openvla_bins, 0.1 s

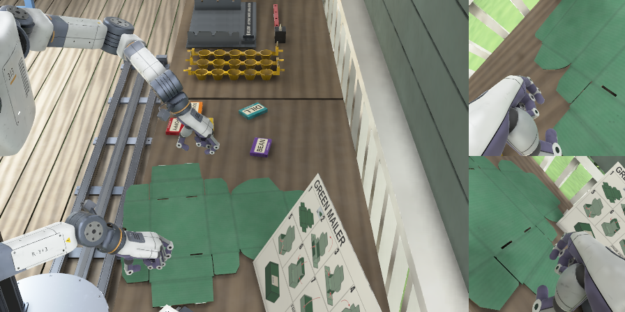R -195 260 1456, 14 77 62, 92 -33 21, 29, tips 16 17 107, 16 77 107, 6 44 75, -10 40 66, -22 39 60. L -110 -9 1796, -12 79 61, -98 -19 5, 28, tips 16 -17 106, 16 -77 108, 6 -43 74, -10 -40 66, -21 -39 59. Base. Camera 1135, -1 -81 -59

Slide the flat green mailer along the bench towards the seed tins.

128 130 129 128 128 128 76 128 128 128 128 128 128 128 128 128 128 128 128 128 128 128 128 133 132 128 128 128 74 128 128 128 128 128 128 128 128 128 128 128 128 128 128 128 128 128 128
